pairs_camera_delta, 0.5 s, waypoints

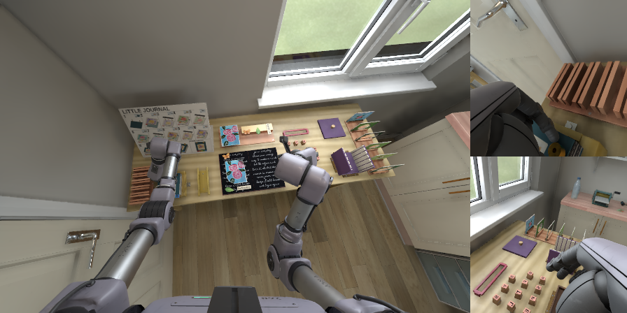R 234 -10 618, -8 -6 100, 98 -16 6, 96, tips 15 -12 123, 26 105 124, 5 106 125, -16 106 122, -40 102 103. L -402 105 854, 0 37 93, 46 -82 33, 7, tips 15 -31 124, 22 -63 125, 5 -43 74, -11 -40 66, -27 -37 59. Base. Camera 1722, 0 -37 -93

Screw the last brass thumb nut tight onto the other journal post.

R: position x=+0 y=+0 z=+0 | L: position x=-2 y=+2 z=+1 rotation rx=-0.1 ry=+14.9 rz=+37.0 grip=-1 thumb thumb_x=+0 thumb_y=+0 thumb_z=+0 index index_x=+0 index_y=+6 index_z=+0 middle middle_x=+0 middle_y=+0 middle_z=-1 ring ring_x=+0 ring_y=+0 ring_z=+0 little little_x=+0 little_y=+0 little_z=+0 | base forward=+0 left=+0 turn_left=+0.0
